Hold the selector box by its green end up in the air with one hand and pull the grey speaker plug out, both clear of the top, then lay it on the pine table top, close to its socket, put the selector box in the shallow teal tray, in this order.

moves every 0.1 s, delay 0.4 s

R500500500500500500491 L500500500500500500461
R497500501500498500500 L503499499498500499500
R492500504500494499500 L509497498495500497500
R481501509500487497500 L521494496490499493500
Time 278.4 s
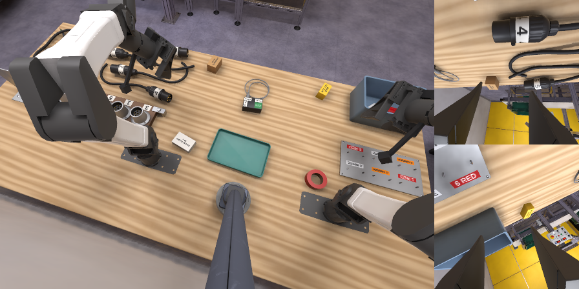C566 R614628327496579561411469534075 L456629377544581540431502572075

R468501515501479495500 L535490494484498489500
R457501521501471493500 L548486491477498485500
R448501525502464492500 L558482489471497481500
R442502527501460491500 L564480487468497479500
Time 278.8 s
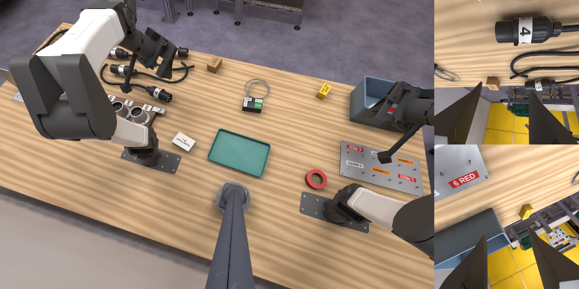C566 R613628328495579561410469532066 L456629377545581538431504572075

R440503528502459490500 L567480486467497478500
R439504529502459490500 L565480486468497479500
R439506529502458490500 L562481487469497480500
R439509529503458490500 L553483490473498483500
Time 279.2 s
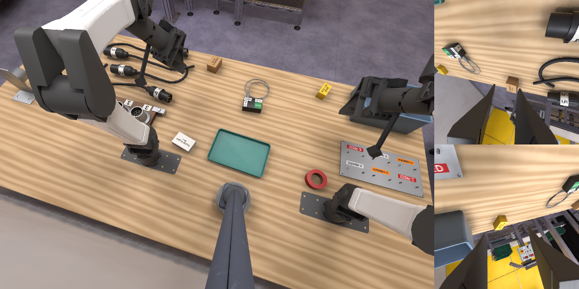C566 R599629334481579558403475502066 L471625374557580520432532566036

R440513529503459490500 L542486493479498487500
R441517528502460491500 L527490497487499492500
R442520528502460491500 L515494499
R445522525502461491500 L507497501498500498500
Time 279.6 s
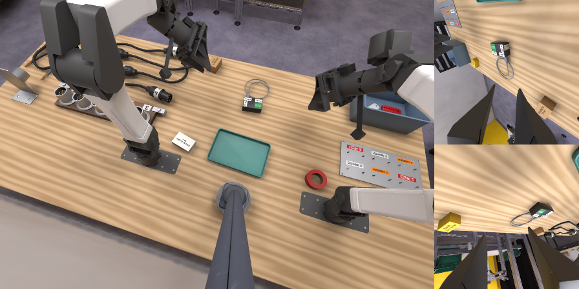C566 R576630344461582542415487448066 L495617369577563491445573540036

R450522521501465492500 L503499501
R460518516500472494500
R472513512500480496500
R483508507500488497500
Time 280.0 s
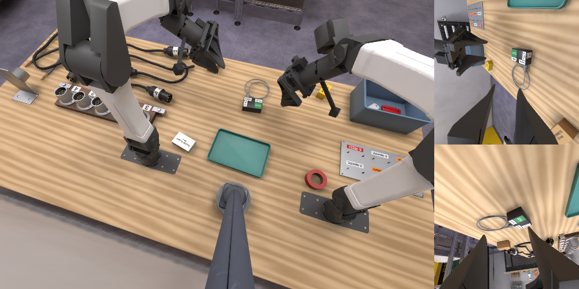C566 R558635352455585526443495418066 L504615367582554483451583528036

hold
hold
R499501501
hold
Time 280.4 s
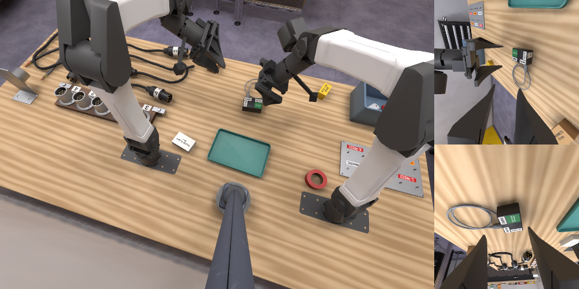C566 R543641359455589510477500403066 L504614367583554483451583527036

R499503501
R498506500499499499500
R497511499498500499500
R496516498496501499500
R495521498496501499500
R493525498496501498500
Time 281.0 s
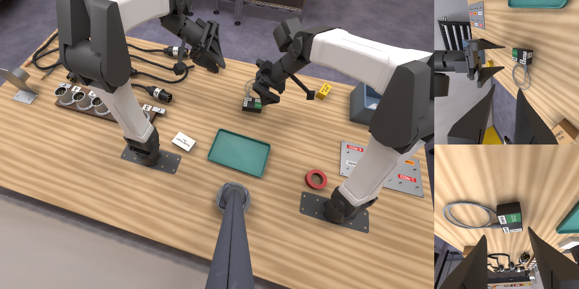C566 R542642359455589509479500402066 L504614367583554483451583527036

R492526499
R492523500
R494518500
R496512500
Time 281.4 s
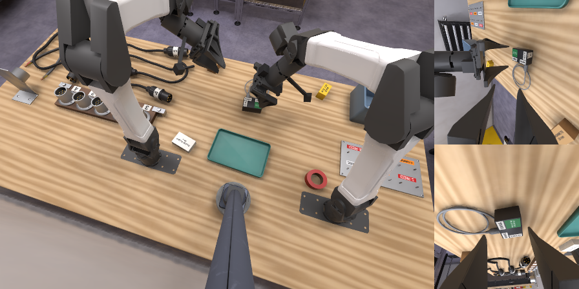C566 R541646359456590506479497402066 L504614367583554483451583527036

R498508500
hold
hold
R499504499499500499460
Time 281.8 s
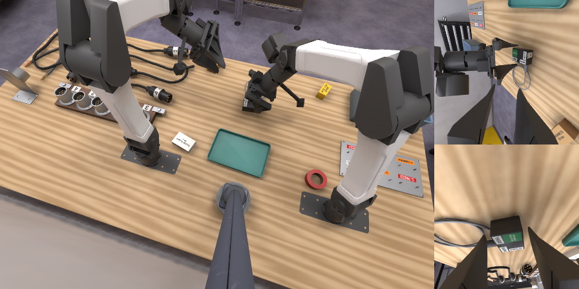C566 R538653359457590505479495402066 L504614367583554483451583527036

R499504499499500499460
R500503500499500500460
R500503500500500500490
R499503500500500500490
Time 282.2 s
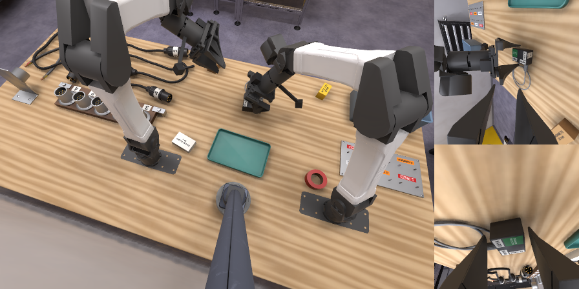C566 R538654359457590505479495402066 L504614367583554483451583527036

R500503500500500500490
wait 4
R500499500
R499494500
R498486499501500502500
R499477500502501504500
R495468499506501509500
R494463498509502514500
R495464496511502518500 L505501500499500499500
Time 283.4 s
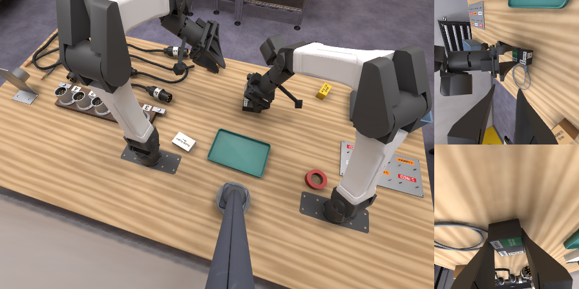C566 R538654358457590504479494402045 L504614367583554483451583527036

R496467494512503520500 L510502499
R496470493512503521500 L519505496497501498500
R495471492512503522500 L527507493496501498500
R495472493512502521500 L533508491495501498500
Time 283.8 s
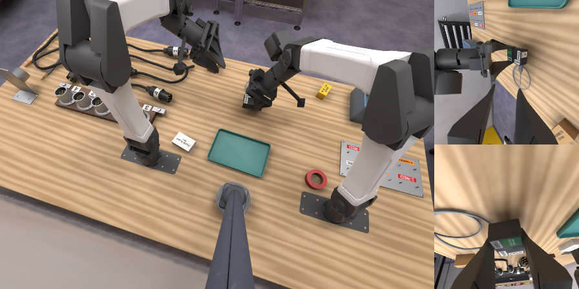C566 R537649358453588507478495403045 L504614367583554483451583527036

R496474494511502518500 L534509491495501499500
R496478496509501514500 L529508492496501499500
R497483498507501510500 L522507494497501500500
R498488500505500506500 L513505496498501500500
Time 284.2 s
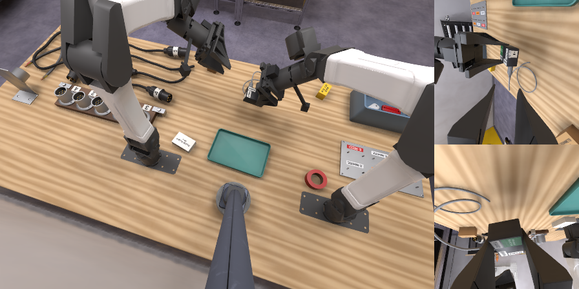C566 R536639355435573519474502403045 L508615367583552482453584527036

hold
L502503499
R498494502
hold
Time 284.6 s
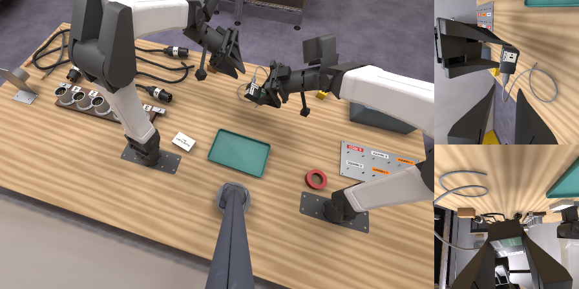C566 R535632353422556528471507405045 L519618364584550479455586523036

hold
L503504500499500500496
L506506501499499500500
L511508501499499499500
L515509501
L518511500
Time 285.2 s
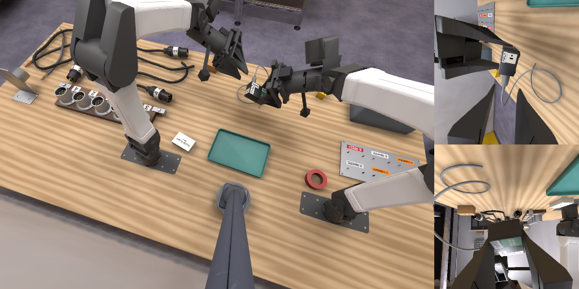C566 R535631352422555529470507405045 L521618363584550478455586523036

L518512499500499500500
L516512498
L514511498
L511508499
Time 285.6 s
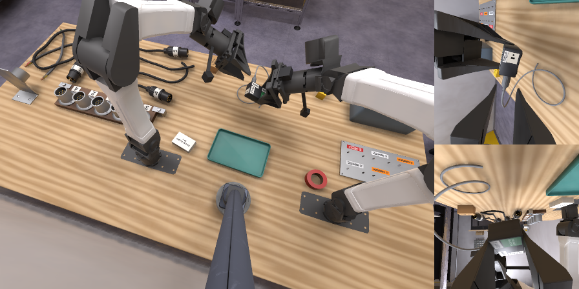C566 R535631352422555529470507405045 L523619364585549478456587522032

L507506499
hold
hold
L501504500
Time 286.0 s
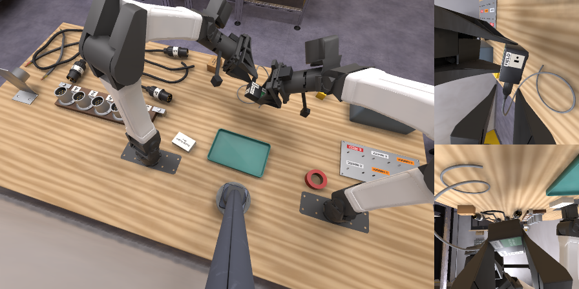C566 R535631352422555529470507405045 L529622363585548479456587522032

L501504500500500501468
L501503499
hold
hold
hold
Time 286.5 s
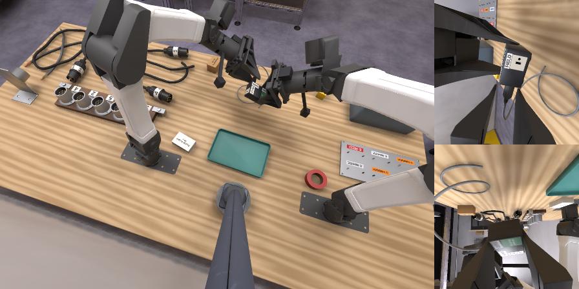C566 R535631352422555529470507405045 L531624363585548479456587522032

L501502499
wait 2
R496496497501498503500 L501501503501500500500
R494498492499497503500 L502501507502499500500
R492500486496496504500 L503499511504499499500
R490501480494495504500 L503497516506498499500
R488503474492493505500 L503495520508496499500
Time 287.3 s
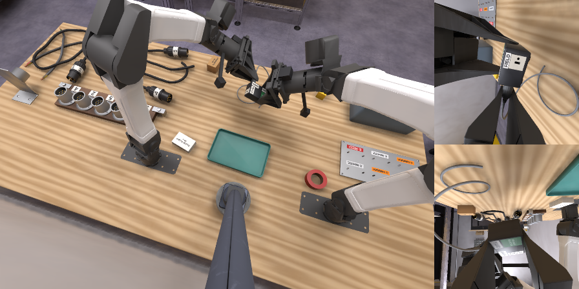C566 R535631352422555529470507405045 L531624363585549479456587522013

R486505468489491505500 L503494525511495498500
R484506463487490506500 L503494528512494498500
R483507459485489506500 L503493531513494498500
R481508455484488507500 L503493534514493498500
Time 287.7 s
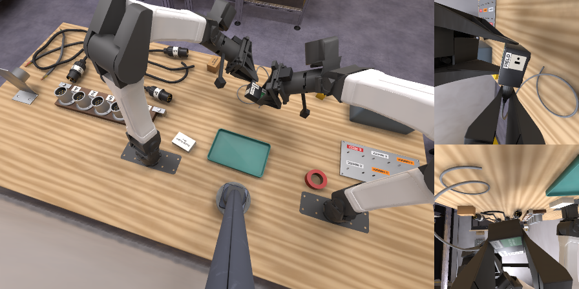C566 R535632352421555528471507405045 L531624364585549479455587521013

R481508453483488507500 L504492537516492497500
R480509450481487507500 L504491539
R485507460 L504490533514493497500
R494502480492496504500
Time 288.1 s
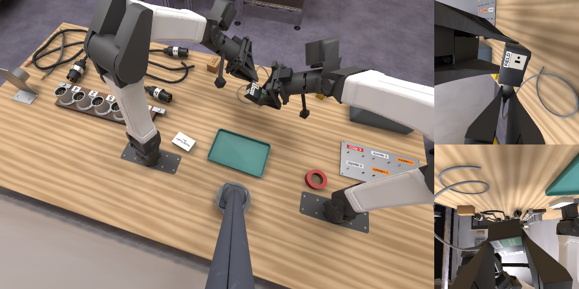C566 R535632351421555527471506404045 L531624364585549479455587521013

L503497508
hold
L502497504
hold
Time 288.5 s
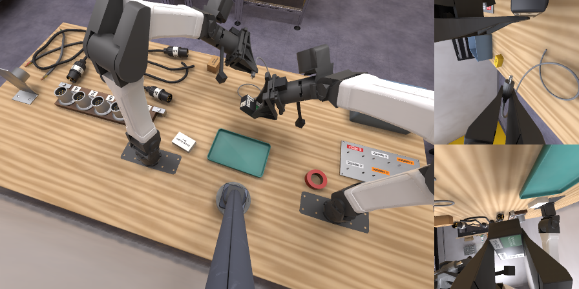C566 R530634341417554513481493402045 L531623372586549489455585526013

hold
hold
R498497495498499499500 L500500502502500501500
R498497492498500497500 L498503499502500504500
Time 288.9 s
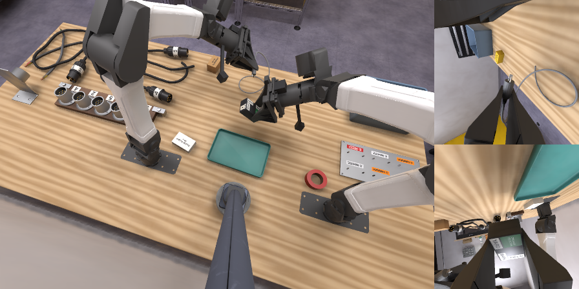C566 R530635338416553510482489402045 L532623373587549492455584529013

R498498490499501493500 L494509493500500508500
R497498488499502490500 L492516485499500513500
R496499484499503486500 L490521478497501517500
R495500481498503483500 L488525473497501520500
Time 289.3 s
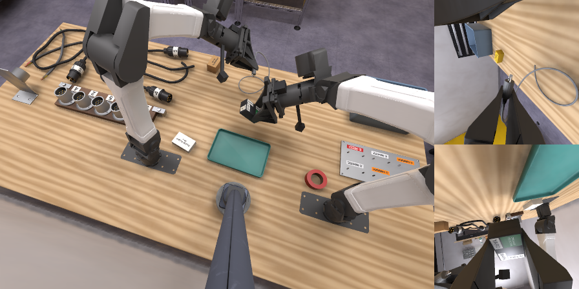C566 R530636337417554508482487402045 L532623373586550492454584530013

R495500478498504480500 L485527471496501521500
R495500477498504479500 L484528470496502522500
R495500477498504480500 L483528470496502522500
R495501477498504480500 L484529470496502522500
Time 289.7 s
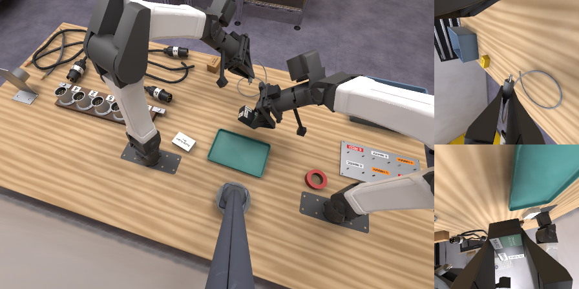C566 R529637333424564509478487403045 L529628370579561491444578528013

R496502478498505479500 L484531471496501522500
R496503478498505479500 L485531473495501520500
R497503479498504481500 L487529478496500516500
R497502482498503484500 L491527484497500512500
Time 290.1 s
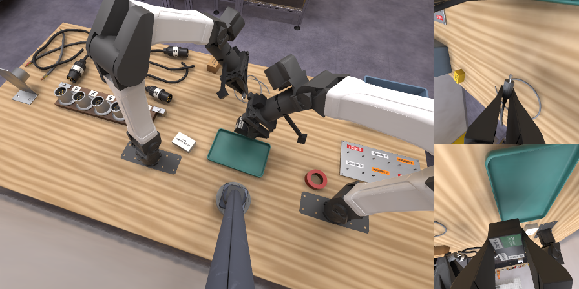C566 R528638324445583509470490405045 L524638359559580487424560526013

R497501487498503489500 L494523490
R497500491499502493500 L497520494
R497499495500501496500 L498515497499500502500
L499511499
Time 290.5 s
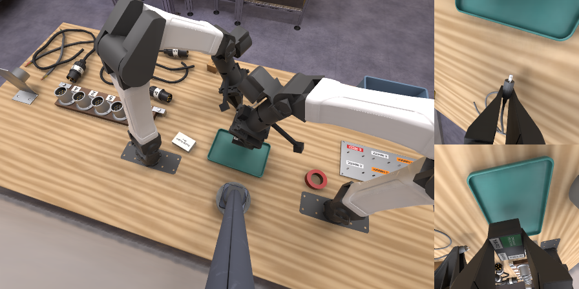C566 R528640316467594508464496407045 L519648351540590483413544524013

L500507499
L500504498500500501516
L499502498
L498500498
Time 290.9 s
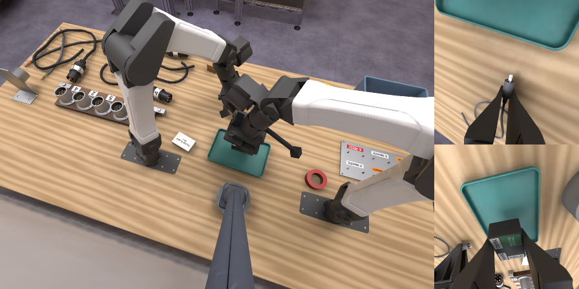C566 R527640313476597507462498408045 L518654349537591482412540524013

hold
hold
hold
L497501499
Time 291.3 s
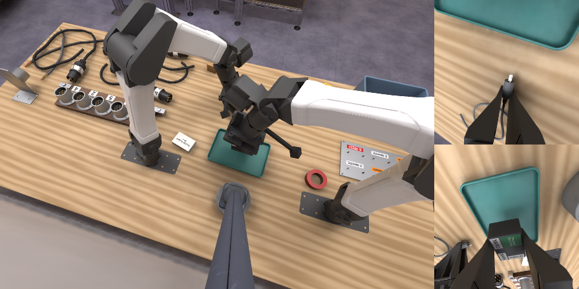C566 R527640312477597507462498408045 L518655349536591482412540524013

hold
hold
hold
hold
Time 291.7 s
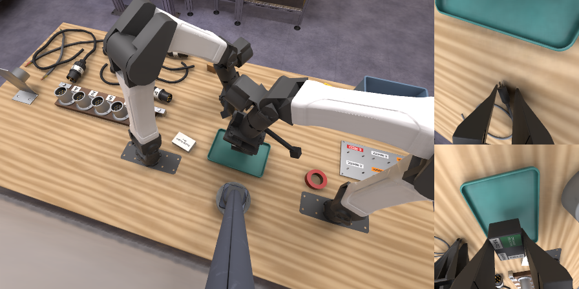C566 R527640312477597507462498408045 L519655349537591482412541524029

R497501502 L496497500
R494503503 L493492501
R490507504 L490483503
R486511506 L486474507
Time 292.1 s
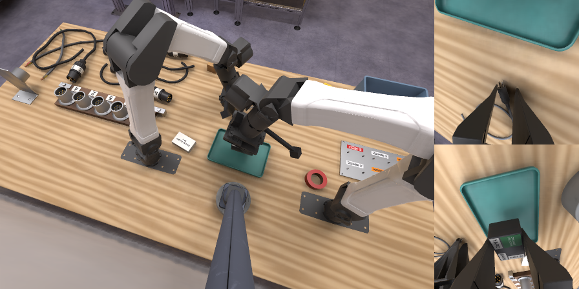C566 R527640312477597507462498408045 L519655349537591481412541524029

R483516507 L479464512501500500500
R481519508501500502500 L473457514
R482520507 L469456514
R485520507 L469460513
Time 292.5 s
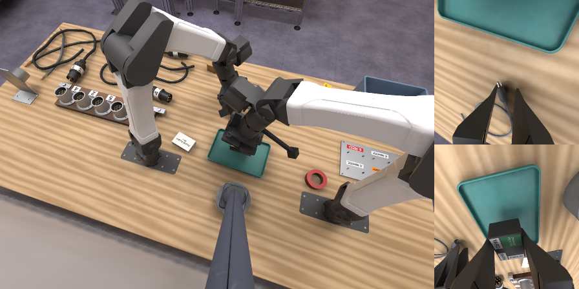C566 R526642313477597507462498408045 L517653349536591480411540524029

R490518504 L475469509
R494515502 L482478507
R497511501 L491487503
R498508501500500500519 L496493502
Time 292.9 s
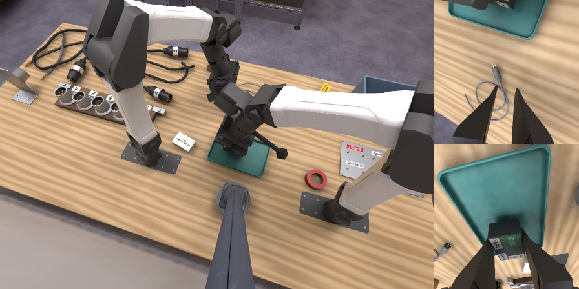C566 R521648315476597507462498408045 L509640353536592481411539524029

hold
hold
hold
hold
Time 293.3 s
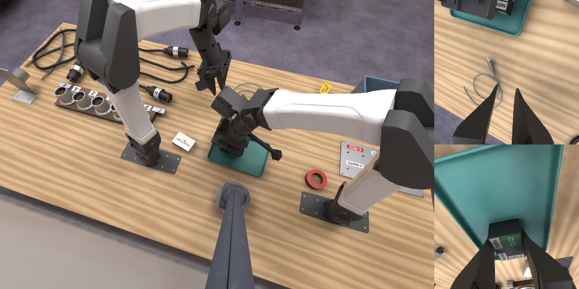C566 R518653316475596508462498408045 L502632356535592481411539524029

hold
hold
hold
hold
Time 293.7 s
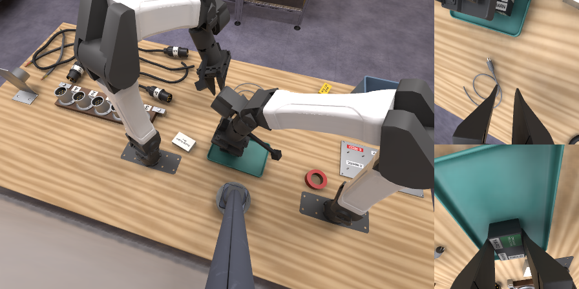C566 R518653316475596508462498408046 L501632356535592481411539524029

hold
R501504499
R502499498
R506490497
R510477496
R515463495
R519453494
R523452493
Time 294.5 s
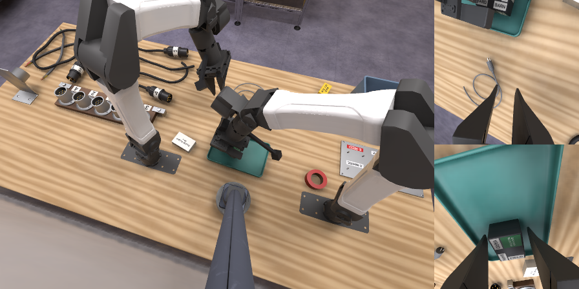C566 R519652316476597508462498408064 L501632356535592481411539524029

R525456492
R521467493
R516477495
R509487497
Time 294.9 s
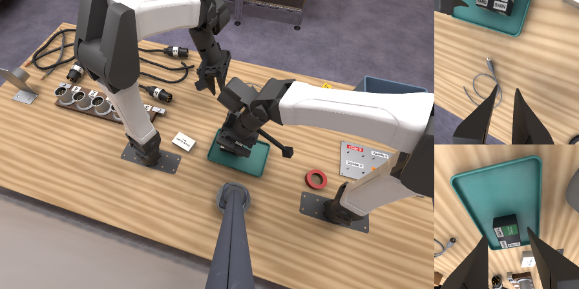C566 R523643314476597507462498408064 L501632356535592481411539524029

hold
hold
hold
hold
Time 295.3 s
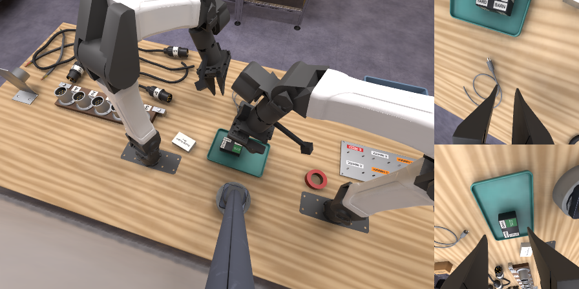C566 R531631312476597508462498408064 L501632356535592481411539524029

hold
hold
hold
hold
